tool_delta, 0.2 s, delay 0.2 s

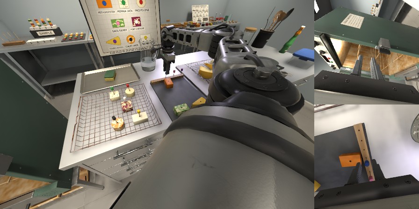R 60 358 622, 0 100 0, -37 0 93, 30. L -416 302 -39, -80 0 60, 0 100 0, 22. Base. Head -54 48. Camera 442, 0 74 67, 100 0 0

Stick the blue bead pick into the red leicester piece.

R500501512500501500479 L500500500 B500500500
